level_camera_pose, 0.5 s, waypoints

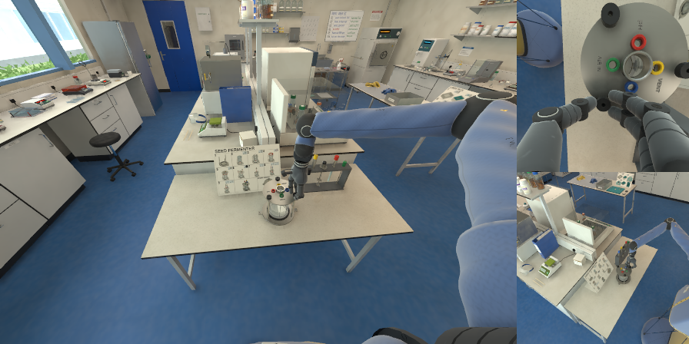R 182 636 585, 0 100 0, -10 0 99, 19, tips 0 -22 177, 15 18 178, -15 20 178. Base. Camera 1641, 0 65 76, 100 0 0
R546659396500600500490500599019t500500500i500500500m500500500 B500500500

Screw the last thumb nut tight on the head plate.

R546659397500600500415500552028t500496499i500506500m500505500
